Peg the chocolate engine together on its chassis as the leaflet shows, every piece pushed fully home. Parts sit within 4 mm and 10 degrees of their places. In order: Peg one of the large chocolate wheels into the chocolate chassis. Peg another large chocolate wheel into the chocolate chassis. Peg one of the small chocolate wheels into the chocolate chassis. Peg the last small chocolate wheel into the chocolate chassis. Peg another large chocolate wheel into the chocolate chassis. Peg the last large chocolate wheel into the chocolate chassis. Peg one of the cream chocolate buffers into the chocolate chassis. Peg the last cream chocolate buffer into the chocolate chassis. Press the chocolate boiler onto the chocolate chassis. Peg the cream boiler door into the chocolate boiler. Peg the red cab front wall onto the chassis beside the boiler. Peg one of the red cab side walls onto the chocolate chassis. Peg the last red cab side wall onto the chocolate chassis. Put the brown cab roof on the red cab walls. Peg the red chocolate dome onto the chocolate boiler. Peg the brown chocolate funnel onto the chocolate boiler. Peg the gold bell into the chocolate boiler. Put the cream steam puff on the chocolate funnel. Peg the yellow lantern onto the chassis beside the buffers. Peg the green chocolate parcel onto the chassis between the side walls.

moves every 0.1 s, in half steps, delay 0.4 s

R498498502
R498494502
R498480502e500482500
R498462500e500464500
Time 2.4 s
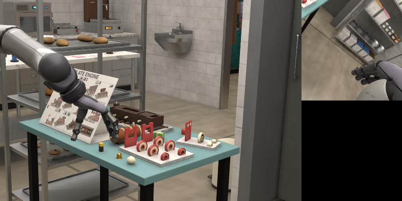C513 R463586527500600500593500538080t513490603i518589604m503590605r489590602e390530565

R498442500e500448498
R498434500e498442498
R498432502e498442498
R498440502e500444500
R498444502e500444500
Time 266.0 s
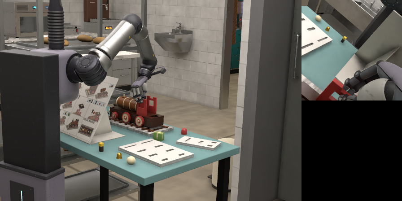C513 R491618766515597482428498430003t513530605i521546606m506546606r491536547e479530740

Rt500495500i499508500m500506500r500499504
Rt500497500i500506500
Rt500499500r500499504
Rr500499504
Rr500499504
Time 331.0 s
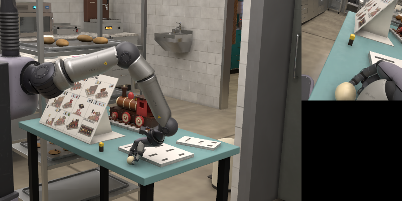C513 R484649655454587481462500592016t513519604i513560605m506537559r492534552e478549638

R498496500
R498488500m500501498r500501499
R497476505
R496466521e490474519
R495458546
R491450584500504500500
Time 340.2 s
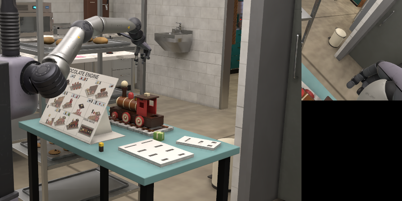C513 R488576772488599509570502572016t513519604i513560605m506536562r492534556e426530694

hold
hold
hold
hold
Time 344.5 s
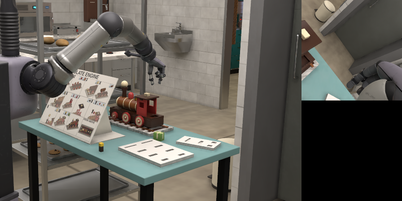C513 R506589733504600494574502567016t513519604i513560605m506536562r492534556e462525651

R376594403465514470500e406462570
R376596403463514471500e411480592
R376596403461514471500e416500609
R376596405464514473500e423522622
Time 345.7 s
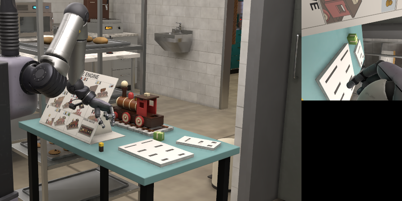C513 R455630693533579448585500553016t513519604i513560605m506536562r492534555e428523687

hold
hold
hold
hold
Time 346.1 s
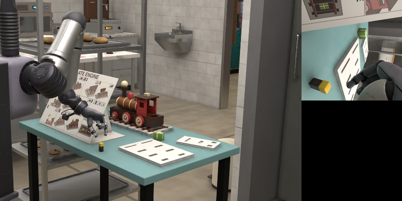C513 R451635689534577446585500552016t513519604i513560605m506536562r492534556e426527692

R500500500
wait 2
R500516500500484500500e502516512
R502532498500468500500e517532521
R502542498500470500500e518544529
R500542498500480500500t500502500i500498500e516546529
R498536500t500504500i500497500m500500499r500500499e515542525
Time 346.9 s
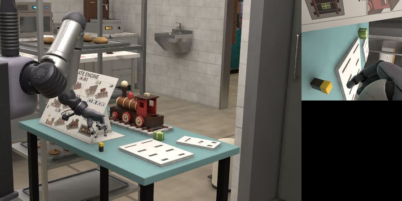C513 R452636690535577446584500554016t513519604i513560605m506536562r492534555e426528693

R498528500t500503500i500498500m499500500r499500500e520534518
R498518500t500509500i500491500r500500501
Rt500504500i500491500r500500501
Rt500504500i500496500
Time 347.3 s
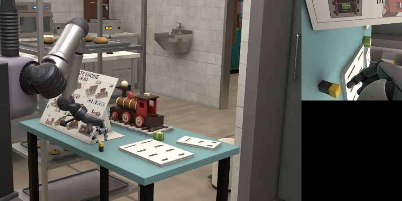C513 R452642689541577451577500564015t513520604i513559605m506536562r492534555e429534697

Rt500501500
Rt501506498i501496498m501500499r500500498
Ri501495498m501500497
Rt501506498i501494498r500500497
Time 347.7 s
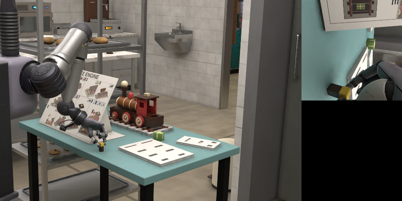C513 R452645689542577451576500565006t513525605i513552606m505536562r491534556e431537698

Rm500500497
Rt500505499i500495499m500500497r500500498
Rr500500498
hold
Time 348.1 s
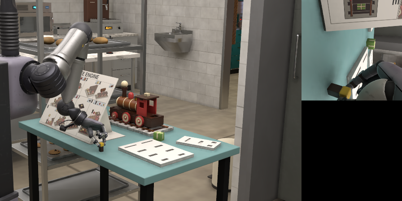C513 R452645689542577451576500565004t513527604i513552605m506536561r491534554e431537698

Rm500501498r500501498
hold
R498490498
R498478500
R497458507
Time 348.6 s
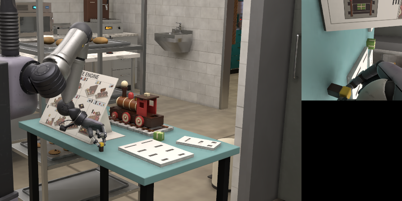C513 R452645690542577451576500565005t513527604i513552605m506537557r491534551e431537698

R498440519
R497412544
R494388569500502500500e496410413
R492368591e499412404
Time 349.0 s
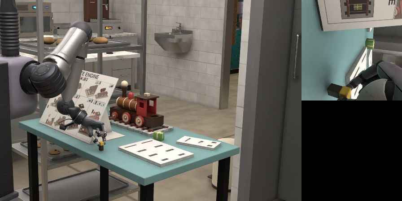C513 R452642690542577451576500565005t513527604i513552605m506538556r491535550e431534697

R491360604e499428408
R490356610e499446425
R491356612e498462443
R489354613e496476462
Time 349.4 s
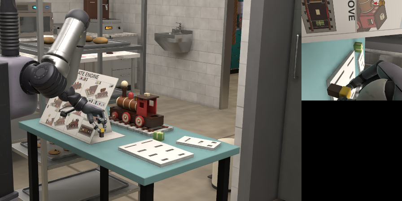C513 R452626699541577451577500564005t513527604i513552605m506538556r491535550e430521685

R491354614e494486479
R491354614e489496496
R491356612500502500500e484504513
R491366604e481510526
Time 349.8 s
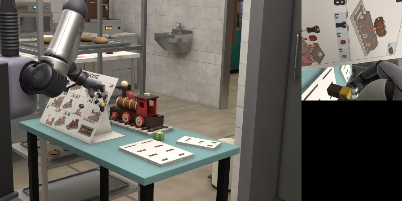C513 R450604717541577451577500564005t513527604i513552605m506538556r491535550e430513674

R490382592e480514533
R493420563
R495456534
hold
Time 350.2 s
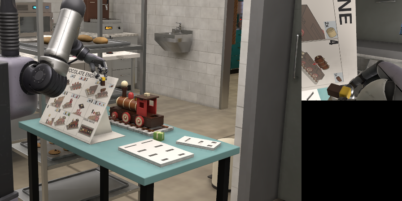C513 R449581735541577451577500563005t513527604i513552605m506538556r491535550e428513675

hold
hold
hold
hold
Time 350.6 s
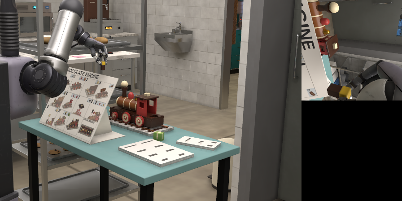C513 R449571743540577450577500563005t513527604i513552605m506538556r491535550e426515678

B506500502
B518501504
B531501507
B541502510
R506504511498500500500 B550503512
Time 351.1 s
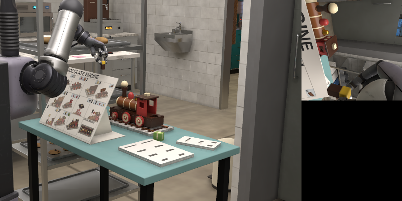C513 R449570744541577451577499564005t513527604i513552605m506538556r491535550e426515679

B557503513
B562503514
B564503515
B563503515
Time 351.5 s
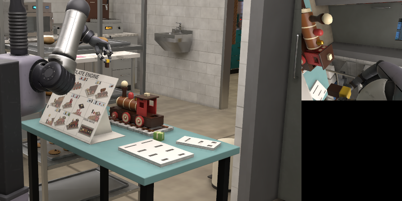C513 R454571761542577452575500566005t513527604i513552605m506538556r491535550e433515696

B559503514
B552503513
B544502511
B535502508
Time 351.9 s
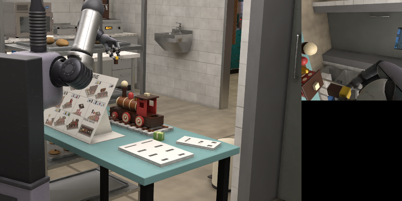C513 R463571793544577454572500569005t513527604i513552605m506538556r491535550e444515723

B523501505
B510500503
hold
hold
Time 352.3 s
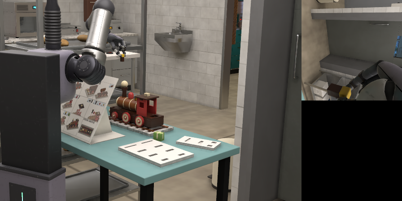C513 R467571810546577455570500571005t513527604i513552605m506538556r491535550e451515742

hold
hold
hold
R498500500
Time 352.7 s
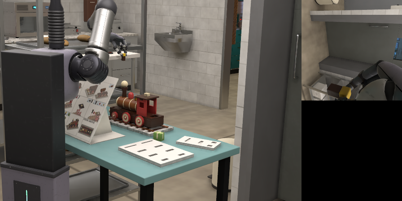C513 R467570812546577456570500572005t513527604i513552605m506538556r491535550e452515745

hold
hold
hold
hold
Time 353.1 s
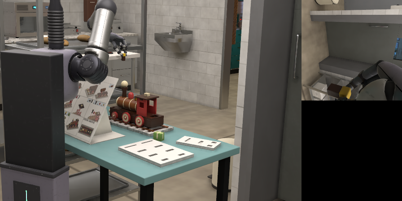C513 R467571813546577455570500572005t513527604i513552605m506538556r491535550e452515745

R489536496
R478576494500502500500
R467614490500504500500e483526538
R461636490502506500500e478536550
R459646490502506498500e473546557
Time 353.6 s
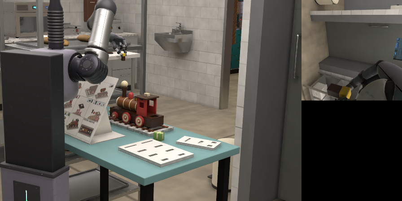C513 R467571813546577455570500572005t513527604i513552605m506538556r491535550e451515745

R459650488502506498500e470554561
R465650487e483566565
R470646484502504500500e499572564
R480626471e519568553
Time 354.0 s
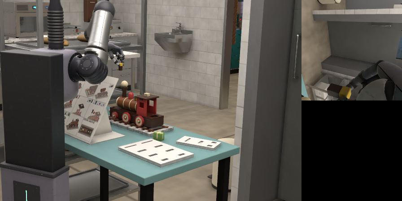C513 R462588811545577455571499570005t513527604i513552605m506538556r491535550e448520753

R488600462e524552538
R493572457500502500500e519532521
R496548462
R497528474
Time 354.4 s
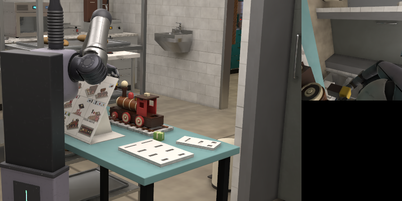C513 R457612810545576454573498568005t513527604i513552605m506538556r491535550e447531763

hold
R499504494
hold
hold
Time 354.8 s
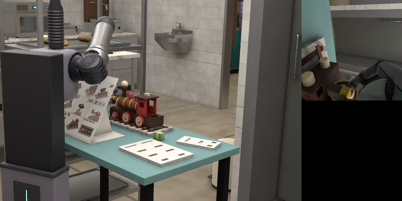C513 R456624803544576453574498567005t513527604i513552605m506538556r491535550e449535765

hold
R500500500
R500502500502500500500
R500506500
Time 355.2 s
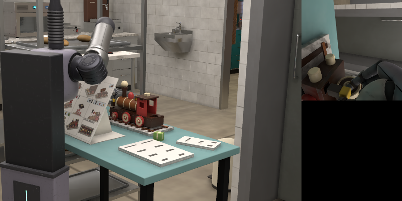C513 R456625802544576453574498567005t513527604i513552605m506538556r491535550e449535766

R500508500
R498510498
R498512498
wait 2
R500504500
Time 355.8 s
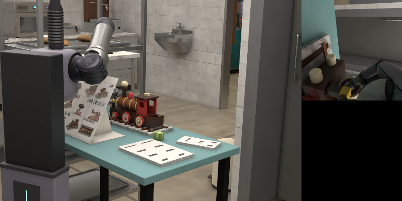C513 R456627802545577454574498567005t513527604i513552605m506538556r491535550e448536766

hold
hold
hold
R500494498
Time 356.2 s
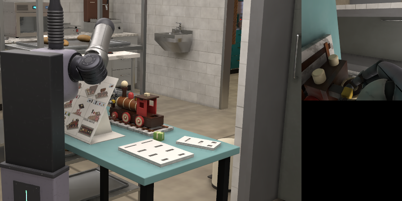C513 R456628802545577454574498567005t512527604i513551605m506538556r491535550e448537766

R500488500t502505499
R500486500
R498486500
hold
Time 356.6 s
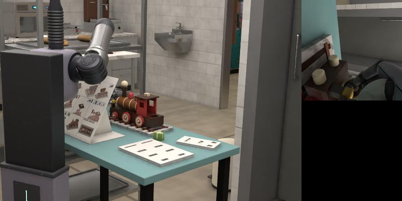C513 R456628803545577454574498567004t512528604i513551605m506538556r491535550e448537767

hold
hold
hold
R500492498
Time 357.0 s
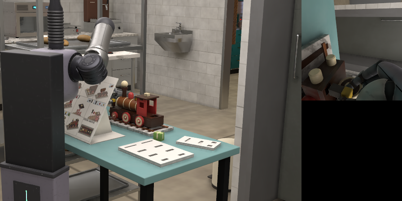C513 R456626803545577454574498567005t513527604i513551605m506538556r491535550e448535766

R500484500
R500474508
R500468520
R497460537501498496500e500496498
R498456549501496494500
R498464549501496494500
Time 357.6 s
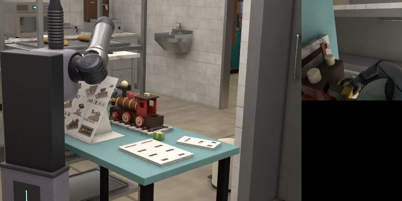C513 R456625803545577454574498567005t513527604i513551605m506538556r491535550e448534765

R498476539
R499488525
hold
hold
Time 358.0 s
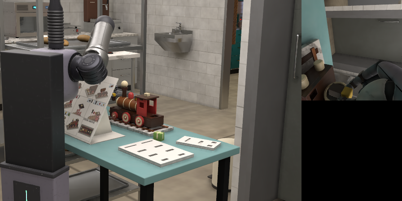C513 R456618809547576455573496568005t513527604i513551605m506538556r491535550e448534765

hold
hold
R495508485498498500500
R489520468498498502500
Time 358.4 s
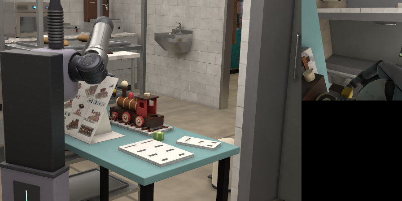C513 R456616813548575455572495569005t513527604i513551605m506538556r491535550e447535766

R490532451497496505500
R493542444495496507500e514498497
R502542453
R509538463
R510526480498500502500
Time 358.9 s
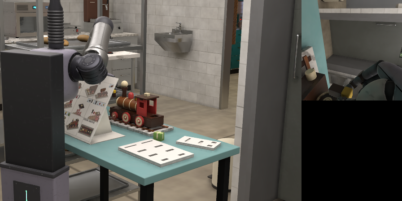C513 R455618810548576455572496569005t513527604i513551605m506538556r491535550e447534765

hold
hold
hold
hold
